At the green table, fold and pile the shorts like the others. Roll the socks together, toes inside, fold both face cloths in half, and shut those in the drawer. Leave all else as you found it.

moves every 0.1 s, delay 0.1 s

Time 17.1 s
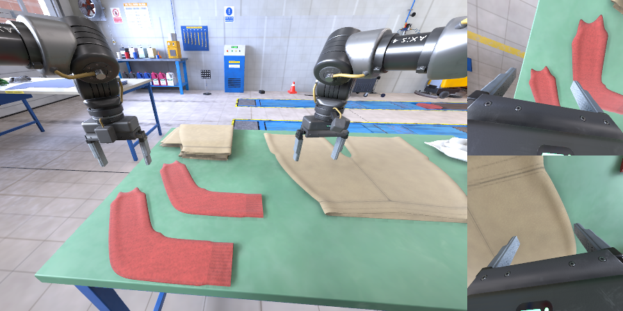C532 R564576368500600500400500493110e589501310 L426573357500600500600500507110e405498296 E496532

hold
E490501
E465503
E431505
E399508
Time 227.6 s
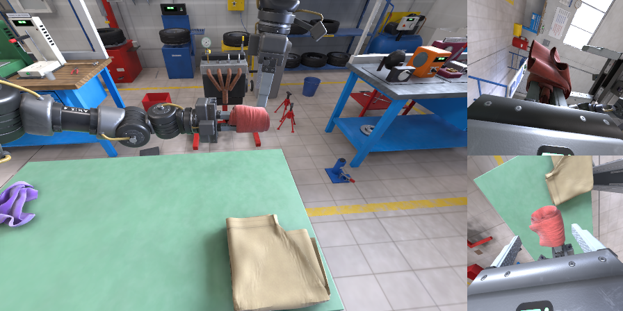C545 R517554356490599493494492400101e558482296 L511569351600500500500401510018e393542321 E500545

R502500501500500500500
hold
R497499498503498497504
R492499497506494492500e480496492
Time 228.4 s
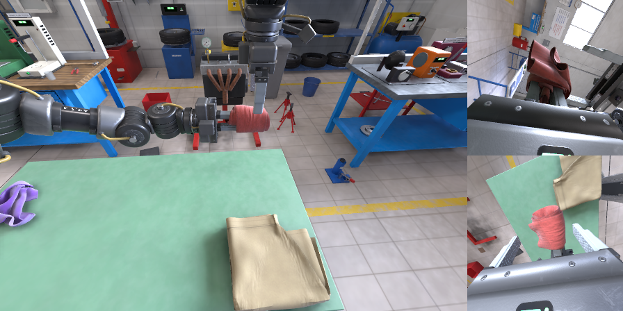C545 R515559356500600500500500400105e553482296 L511569351600500500500401510018e393542321 E500545

R502527501e510513517
R501526500e510514517
R499525499e509513516
R499526499e508514515
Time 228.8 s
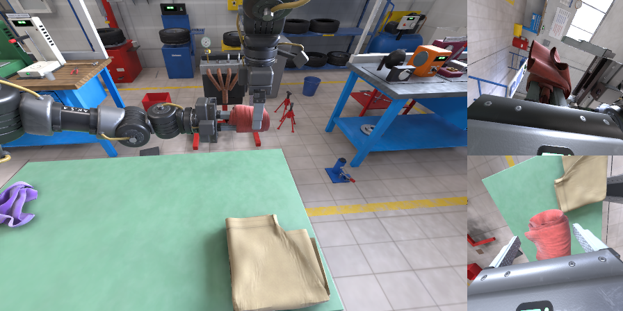C545 R515570356500600500500500400105e556488303 L511569351600500500500401510018e392542320 E500545

R500521499500500500485e507511512
R501511499
R500502497500500500470
R500499496
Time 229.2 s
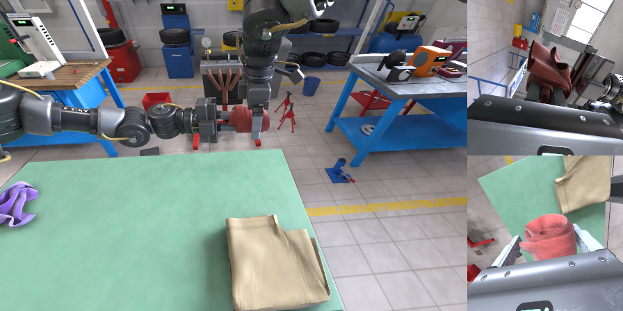C545 R515576355500600500500500400084e558491306 L511569351600500500500401511018e392542320 E500545

R500498496500500500490
R500499497500500500490
R500500498500500500490
R500500498500500500490
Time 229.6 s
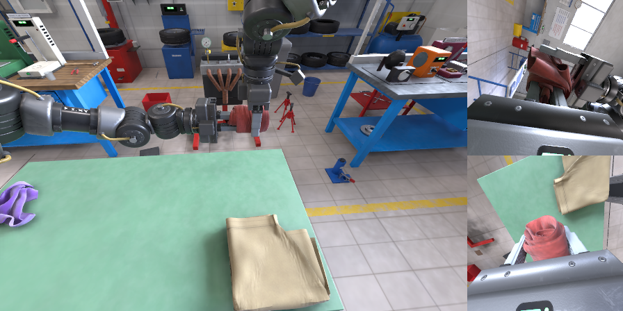C545 R515576354500600500500500400064e559491306 L511569351600500500500401510018e392542320 E500545

R500500498500500501490
R500499498500500501490
R500499498500500500490
R500500499500500500490
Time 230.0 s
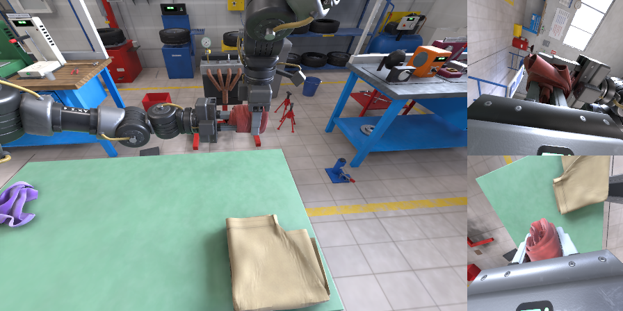C545 R515576353499600500500500400045e560490306 L511569352600500501500401510018e392542320 E500545

R500500499500500500490
R500500501500500500495
hold
hold
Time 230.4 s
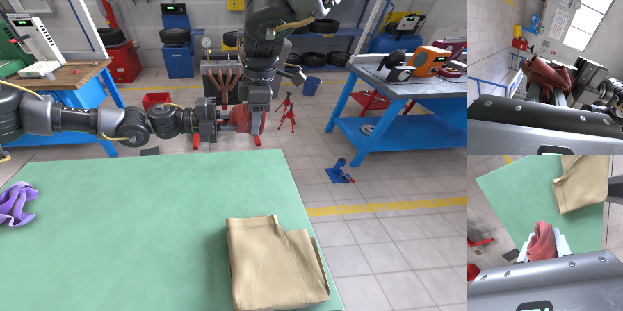C545 R515576353500600500501500400034e560490306 L511569352600500501500401511018e392542320 E500545

hold
hold
R500499500 L501500497500501500496
R500499499
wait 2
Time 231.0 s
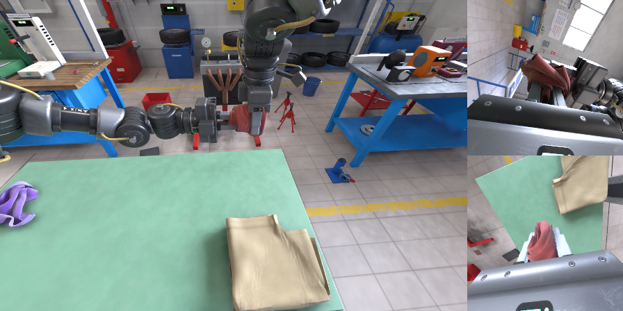C545 R515576352500600500500500400033e560490305 L511569352600500501500401511015e392542320 E500545

R499500500 L499501498
L497501498
L495501498
L494500499
L493500499
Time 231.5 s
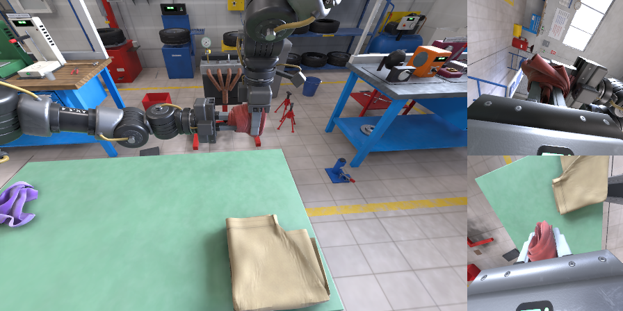C545 R515576352500600500500500400033e560490305 L509569351600500501500401511014e391542319 E500545

L493500499
L493500499
L492500500
L490500500
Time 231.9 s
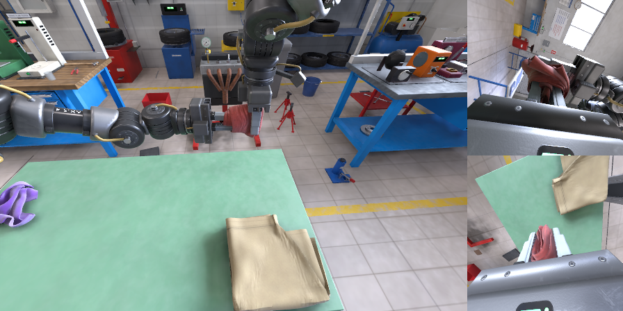C545 R515576352500600500500500400032e560490305 L507569351600500500500401511014e388542318 E500545

L490500500
L490500500
L490500500e495496496
L489500499e494498496
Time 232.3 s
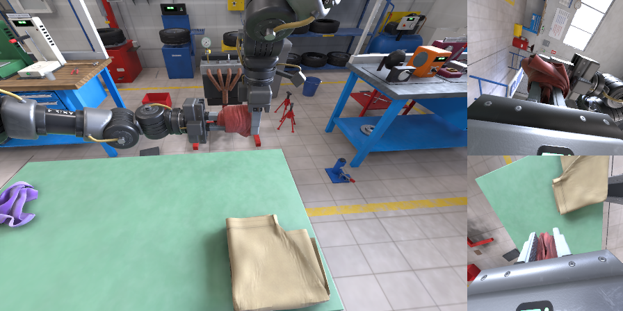C545 R515576352500600500500500400032e560490305 L502569351600500500500401511014e386541316 E500545

L489499499e493498495
L488499500
L488499500
L488500500
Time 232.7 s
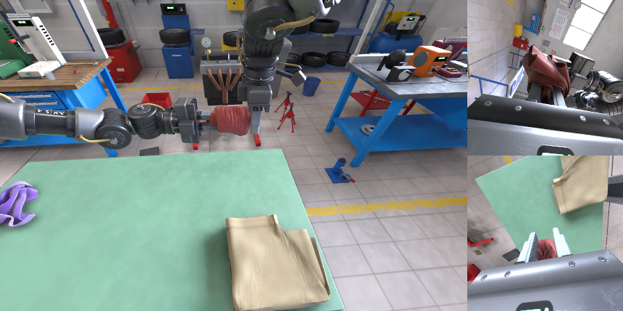C545 R515576352500600500500500400032e560490305 L497569351600500500500401511014e382541314 E500545

L487500499
L486500500
L486499500
L487500500
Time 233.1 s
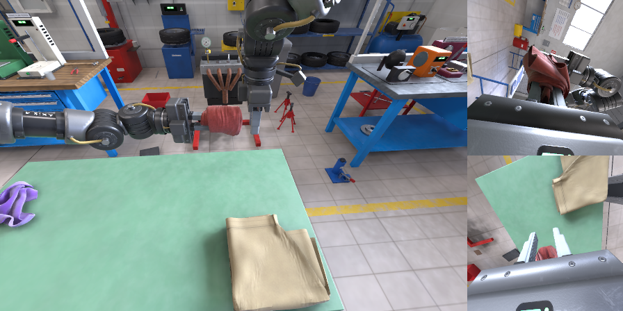C545 R515576352500600500500500400032e560490305 L492569351600500500500401511014e378541311 E500545

L488500499
L493500499
hold
hold
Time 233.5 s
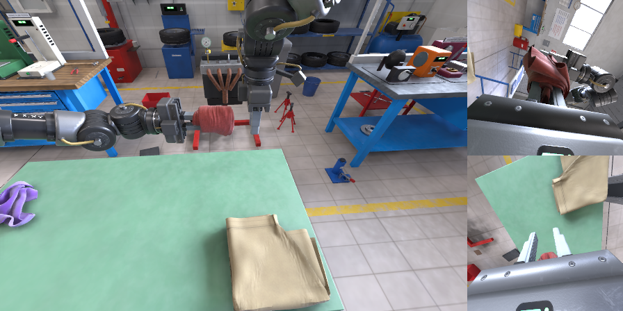C545 R515576352500600500500500400032e560490305 L488569351600500500500401511014e376541309 E500545

hold
hold
hold
hold
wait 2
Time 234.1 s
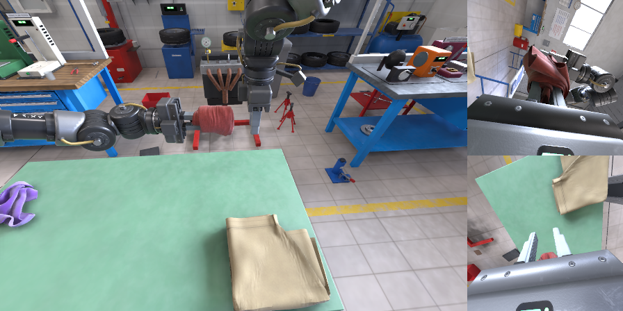C545 R515576352500600500500500400032e560490305 L488569351600500500500401511014e376541309 E500545

R499499501500500500515
R497499503500500500530
R496499503
R496500503500500500531
R496499503
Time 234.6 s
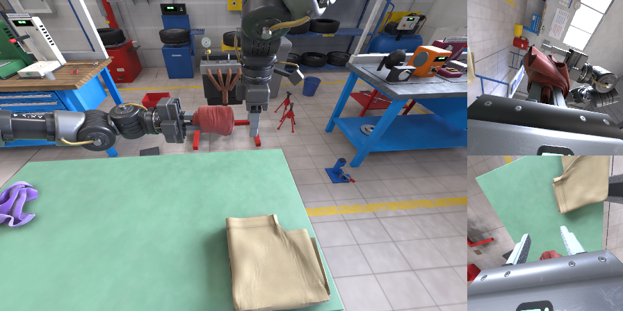C545 R513575353500600500500500400075e558490306 L488569351600500500500401511014e376541309 E500545

R496499503500500500517
R496499503
R496500503500500500516
R496500503
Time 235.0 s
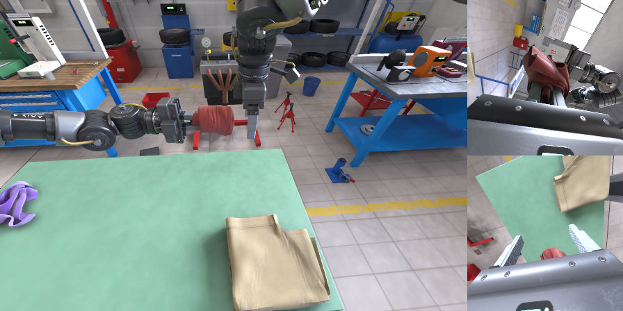C545 R511575355500600500500500400106e556491306 L488569351600500500500401511014e376541309 E500545

R495499503
R489499502
R483500501
R479500500
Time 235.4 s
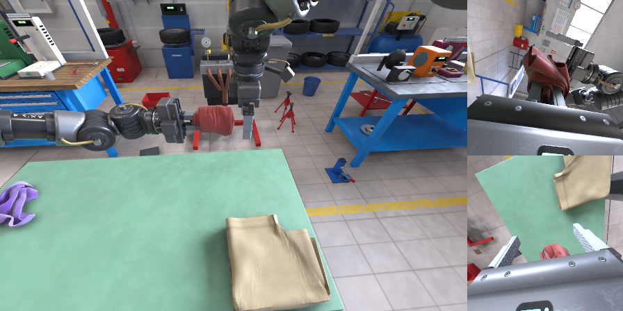C545 R507575356500600500500500400107e551492306 L488569351600500500500401511014e376541309 E500545

R478500499
R478500499
R478500500
R479500500
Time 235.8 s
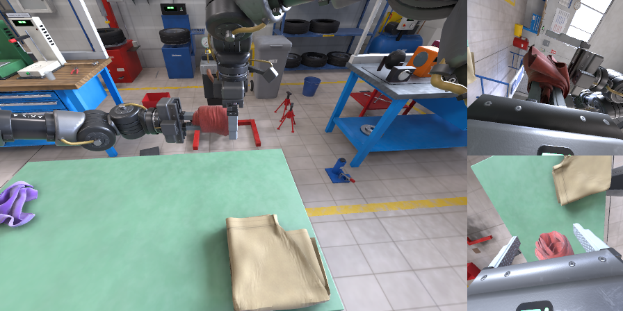C545 R498575356500600500500500400107e543495306 L488569351600500500500401511014e376541309 E500545

R481500499500500500497
R487501498
R495501497
R500501497
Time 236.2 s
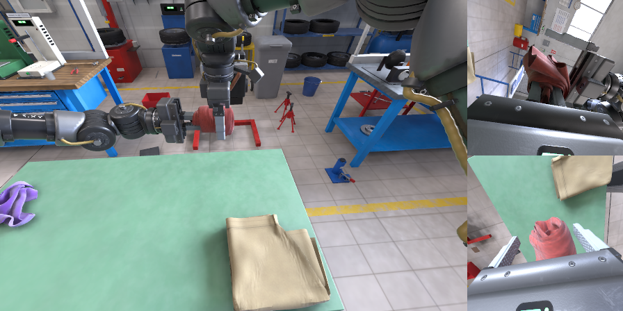C545 R493576355500600500501500400107e539496306 L488569351600500500500401511014e376541309 E500545

R502500497
R502500497
R500500496500500500497
R499500496
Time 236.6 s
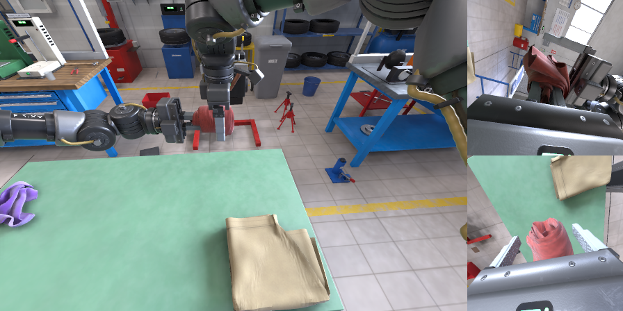C545 R493576354500600500500500400102e539496306 L488569351600500500500401511014e376541309 E500545

R500500496500500500497
R501500497
R501499498500500500497
R500499499
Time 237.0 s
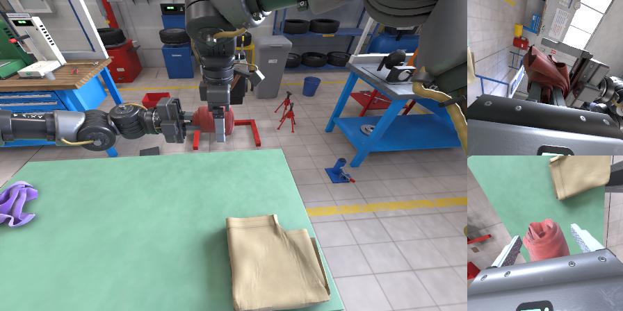C545 R493576353500600500500500400096e540495306 L488569351600500500500401511014e376541309 E500545

R500500499500500500497
R500500499
R500500499500500500497
hold
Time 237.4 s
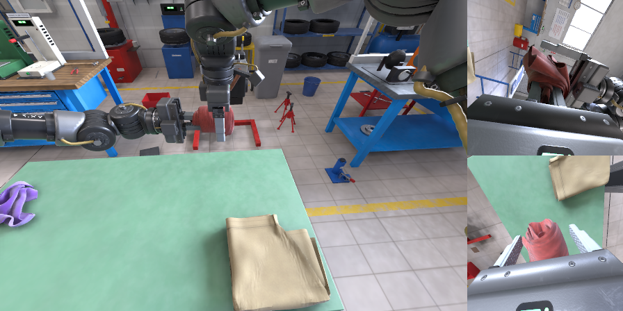C545 R493576352500600500500500400090e540495306 L488569351600500500500401511014e376541309 E500545

R501500500500500500497
hold
R500500500500500500497
hold
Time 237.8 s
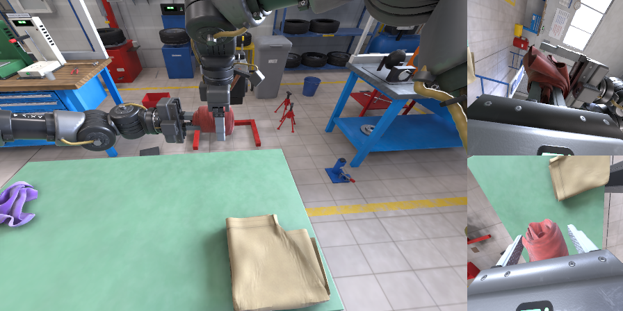C545 R493576352500600500500500400084e540495306 L488569351600500500500401511014e376541309 E500545

R500500499500500500497
hold
R500499500500500500497
hold
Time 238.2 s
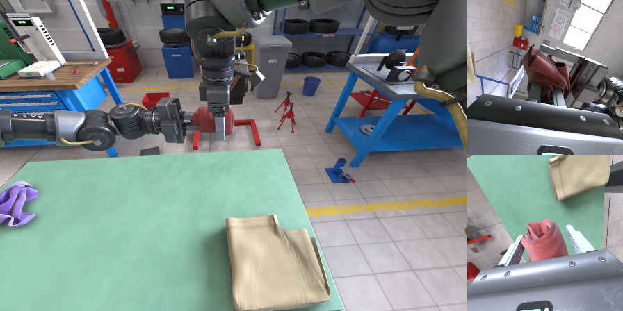C545 R493576352500600500500500400078e540495306 L488569351600500500500401511014e376541309 E500545

R500500500500500500497
hold
R501500500500500500497
hold
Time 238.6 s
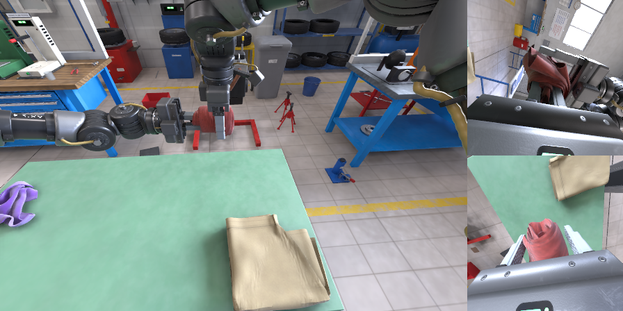C545 R493576352500600500500500400072e540495306 L488569351600500500500401511014e376541309 E500545

R500499500500500500497
R500500499
R500500499500500500497
hold
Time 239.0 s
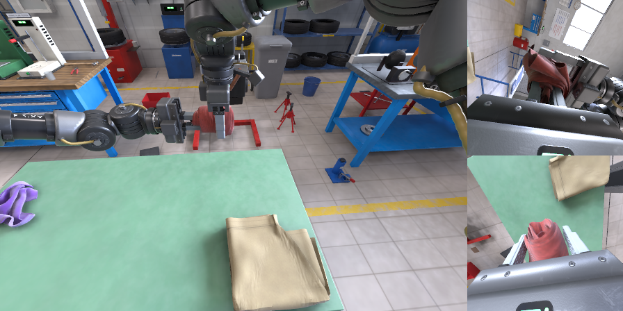C545 R493576352500600500500500400066e540495306 L488569351600500500500401511014e376541309 E500545

R500500500500500500497
hold
R500500500500500500497
hold
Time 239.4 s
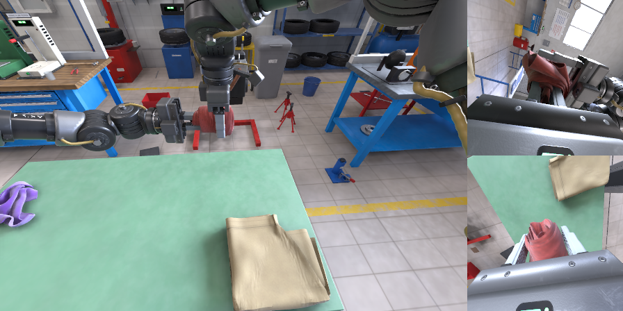C545 R493576352500600500500500400060e540495306 L488569351600500500500401511014e376541309 E500545

R500499500500500500497
hold
R501500500501500500497
hold
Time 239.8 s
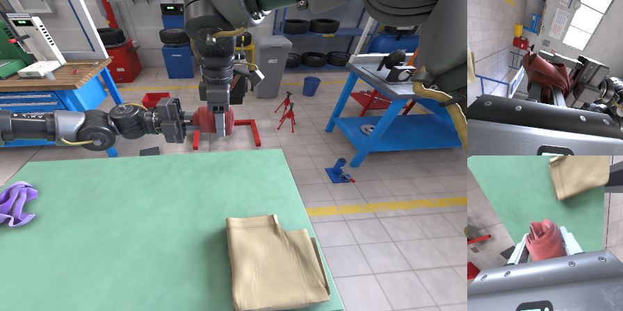C545 R493576352500600500500500400054e540495306 L488569351600500500500401511014e376541309 E500545

R500500499500500501497
hold
R500500500500500500497
hold
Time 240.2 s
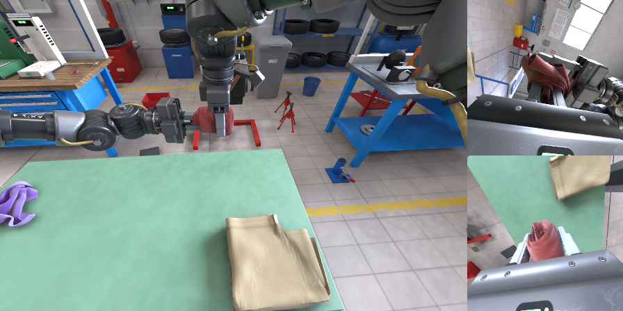C545 R493576352499600500500500400048e541495306 L488569351600500500500401511014e376541309 E500545

R500499500500500500497
hold
R501500500500500500497
R501500500
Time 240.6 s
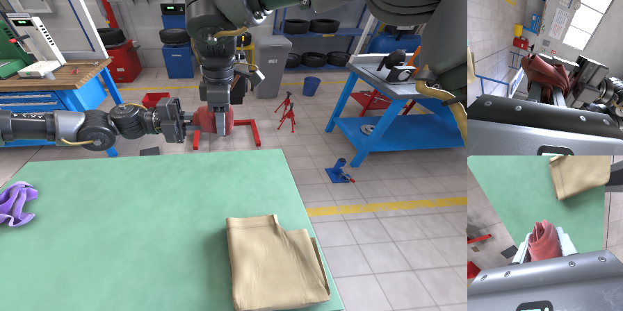C545 R493576352500600500500500400042e541495306 L488569351600500500500401511014e376541309 E500545

R500500500500500500497
hold
R500500500500500500497
hold
